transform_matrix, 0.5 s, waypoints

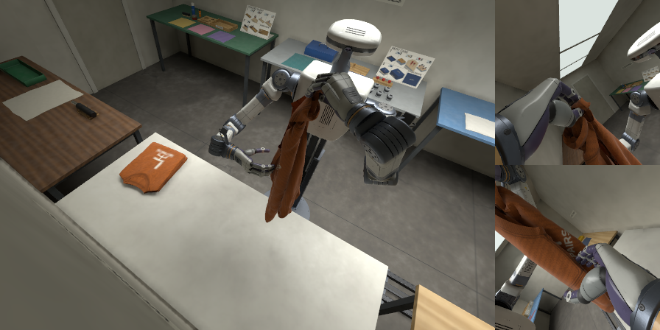R 460 -70 520, -67 74 0, 74 67 0, 70, tips 15 4 124, 21 89 125, 4 89 125, -12 90 122, -28 91 108. L 472 31 862, -42 -67 -61, 32 52 -79, 0, tips 15 -44 122, 22 -57 126, 5 -57 126, -12 -49 121, -27 -51 109. Base. Camera 1016 132 1183, -56 -30 -77, -54 84 7
right matrix: 0.001 0.744 -0.668 0.460 -0.002 0.668 0.744 -0.070 1.000 0.000 0.002 0.520; gripper: 0.070; thumb: 0.015 0.004 0.124; index: 0.021 0.089 0.125; middle: 0.004 0.089 0.125; ring: -0.012 0.090 0.122; little: -0.028 0.091 0.108
left matrix: -0.846 0.324 -0.423 0.472 0.533 0.518 -0.669 0.031 0.002 -0.792 -0.611 0.862; gripper: 0.000; thumb: 0.015 -0.044 0.122; index: 0.022 -0.057 0.126; middle: 0.005 -0.057 0.126; ring: -0.012 -0.049 0.121; little: -0.027 -0.051 0.109
base: 0.000 0.000 0.000

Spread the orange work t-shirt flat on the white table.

right matrix: 0.002 0.745 -0.668 0.443 -0.002 0.668 0.745 -0.049 1.000 0.000 0.003 0.520; little: -0.027 0.091 0.109
left matrix: -0.846 0.325 -0.423 0.471 0.533 0.517 -0.669 0.031 0.001 -0.792 -0.611 0.863; thumb: 0.020 -0.075 0.104; index: 0.019 -0.033 0.115; middle: 0.005 -0.044 0.120; ring: -0.012 -0.048 0.121
